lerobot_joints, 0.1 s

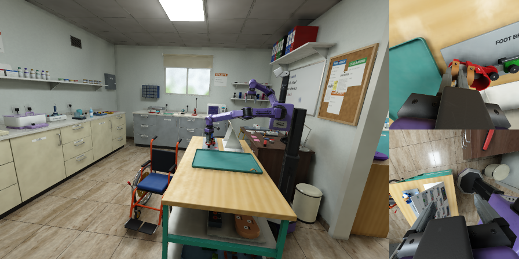R joints 156 52 64 112 90 128 -100, 360 -200 461, 0 0 -100, -94 -35 0, 94. L joints 90 38 67 48 -49 -86 23, 640 385 88, 0 0 -100, -18 -98 0, 15. Torso joints 824. Base. Camera 164 1808 523, 39 -89 -22, -91 -41 5
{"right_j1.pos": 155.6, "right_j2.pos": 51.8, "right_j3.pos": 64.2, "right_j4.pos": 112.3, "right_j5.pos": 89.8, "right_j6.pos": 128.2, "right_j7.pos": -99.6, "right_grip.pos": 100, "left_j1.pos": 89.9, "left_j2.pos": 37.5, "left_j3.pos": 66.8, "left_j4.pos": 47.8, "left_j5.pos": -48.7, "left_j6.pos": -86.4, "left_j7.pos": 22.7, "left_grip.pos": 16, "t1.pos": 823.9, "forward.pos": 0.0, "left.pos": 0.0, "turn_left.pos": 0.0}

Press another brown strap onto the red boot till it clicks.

{"right_j1.pos": 155.5, "right_j2.pos": 51.7, "right_j3.pos": 64.2, "right_j4.pos": 112.2, "right_j5.pos": 89.8, "right_j6.pos": 128.1, "right_j7.pos": -99.6, "right_grip.pos": 100, "left_j1.pos": 89.7, "left_j2.pos": 37.4, "left_j3.pos": 66.7, "left_j4.pos": 47.6, "left_j5.pos": -48.7, "left_j6.pos": -86.2, "left_j7.pos": 22.5, "left_grip.pos": 1, "t1.pos": 823.9, "forward.pos": 0.0, "left.pos": 0.0, "turn_left.pos": 0.0}
